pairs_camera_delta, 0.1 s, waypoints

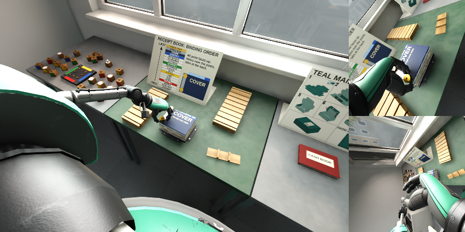R 326 -101 213, -94 -35 -4, 5 -25 97, 19, tips 15 30 124, 24 64 125, 6 64 125, -10 40 66, -22 39 59. L -59 15 770, -1 63 77, -92 30 -26, 33, tips 15 -24 124, 24 -70 126, 8 -75 127, -10 -40 66, -21 -39 59. Base. Head 32 50. Camera 1442, -1 -63 -78

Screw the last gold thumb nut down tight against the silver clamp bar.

R: position x=+0 y=-1 z=+1 rotation rx=-0.6 ry=+0.7 rz=+0.3 grip=-1 thumb thumb_x=+0 thumb_y=+0 thumb_z=+0 index index_x=+0 index_y=+0 index_z=+0 middle middle_x=+0 middle_y=-1 middle_z=+0 little little_x=+0 little_y=+0 little_z=+0 | L: position x=-3 y=-2 z=+2 rotation rx=+0.4 ry=-6.1 rz=-7.6 grip=-2 thumb thumb_x=+0 thumb_y=+0 thumb_z=+0 index index_x=+0 index_y=+0 index_z=+0 middle middle_x=-1 middle_y=+6 middle_z=-1 little little_x=+0 little_y=+0 little_z=+0 | base forward=+0 left=+1 turn_left=+0.0
